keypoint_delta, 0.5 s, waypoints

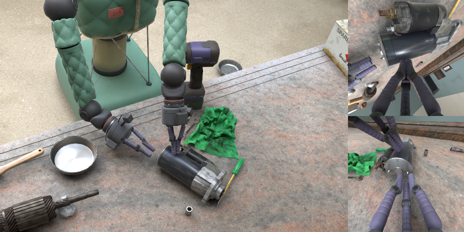R 41 1149 861, 85 22 -48, -31 -52 -80, 15. L 123 1101 838, 11 80 -59, 99 -17 -4, 2. Camera 1648, 8 74 67, 99 -11 0

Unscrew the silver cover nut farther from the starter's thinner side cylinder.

R518523479510469502507468504 L499508501496501500505499500
